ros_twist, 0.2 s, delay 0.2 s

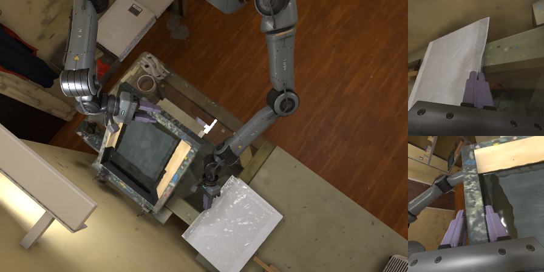R 532 141 1113, -47 74 -47, 71 0 -71, 36. L 687 488 813, 70 43 -58, -6 -76 -64, 2. Base. Camera 603 404 1967, -13 -10 -99, -61 80 0

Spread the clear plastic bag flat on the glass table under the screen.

right_twist: {linear: {x: 0.000, y: 0.000, z: 0.000}, angular: {x: 0.00, y: 0.00, z: 0.00}}
right_gripper: {position: 0.000}
left_twist: {linear: {x: 0.003, y: 0.002, z: 0.000}, angular: {x: 0.00, y: 0.00, z: 0.00}}
left_gripper: {position: 0.000}
cmd_vel: {linear: {x: 0.000, y: 0.000}, angular: {z: 0.00}}
